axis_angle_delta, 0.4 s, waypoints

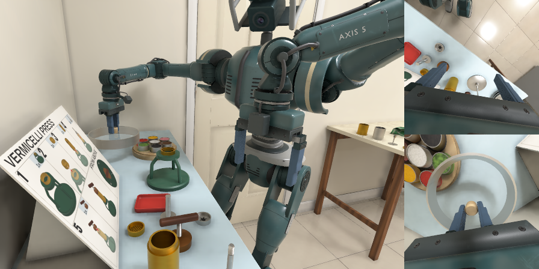R 402 -437 124, 0 0 -100, 81 59 0, 27. L 386 262 216, 0 0 -100, 0 100 0, 110. Base. Camera 769 489 417, -65 -69 -31, -74 67 4

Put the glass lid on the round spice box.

right position: -13.0 3.7 -0.1; rotation: 0.12 0.99 0.04 0.4; gripper: 0.0
left position: 0.0 0.0 0.0
base: 0.0 0.0 0.0
